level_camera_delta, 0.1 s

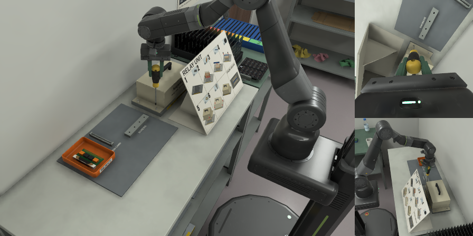R -48 709 1031, 1 100 0, -100 1 -2, 31. Base. Camera 934, 4 68 74, 100 -5 0

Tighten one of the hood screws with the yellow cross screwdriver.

R503499505500480500490 B500500500
